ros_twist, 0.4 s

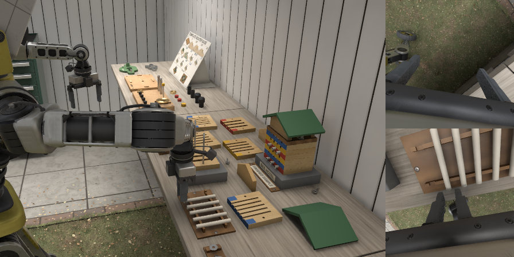R 434 -276 46, 0 0 -100, -34 -94 0, 21. L 430 411 133, 0 0 -100, 99 11 0, 110. Base. Camera -97 -1011 666, 56 72 -41, 80 -60 1

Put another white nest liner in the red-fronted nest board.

right_twist: {linear: {x: 0.007, y: -0.002, z: -0.037}, angular: {x: 0.01, y: 0.01, z: 0.00}}
right_gripper: {position: 0.018}
left_twist: {linear: {x: 0.000, y: 0.000, z: 0.000}, angular: {x: 0.00, y: 0.00, z: 0.00}}
left_gripper: {position: 0.110}
cmd_vel: {linear: {x: 0.000, y: 0.000}, angular: {z: 0.000}}
